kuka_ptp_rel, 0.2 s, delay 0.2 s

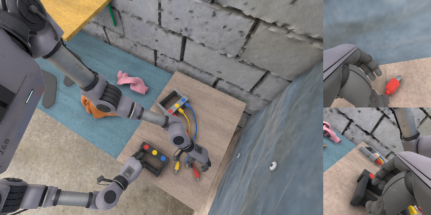R joints -21 -6 82 -111 55 72, 289 2 47, 18 38 -91, 40 81 42, 33, tips 15 23 125, 23 70 126, 5 70 126, -11 40 66, -27 38 59. L joints 18 -7 50 -151 29 160, 572 9 46, 5 -37 -93, -99 9 -9, 38, tips 15 -20 124, 23 -74 125, 5 -74 125, -11 -40 66, -27 -38 60. Torso joints 613. Base. Camera 433 -95 917, -7 40 -91, 99 14 -2

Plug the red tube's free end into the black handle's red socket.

R: PTP_REL {A1 0.28, A2 -0.08, A3 -1.00, A4 0.45, A5 -0.32, A6 -0.95}
R: GRIP(6.1)
R: SET_thumb({thumb_x 0.0, thumb_y 2.3, thumb_z -0.9})
R: SET_index({index_x 0.4, index_y -3.0, index_z -0.9})
R: SET_middle({middle_x 0.0, middle_y -2.1, middle_z -0.9})
L: PTP_REL {A1 1.03, A2 -0.46, A3 -3.97, A4 3.37, A5 -2.65, A6 -3.81}
L: GRIP(27.1)
L: SET_thumb({thumb_x 0.0, thumb_y -6.7, thumb_z 0.0})
L: SET_index({index_x -0.7, index_y 6.6, index_z 0.0})
L: SET_middle({middle_x 0.0, middle_y 6.2, middle_z 0.0})
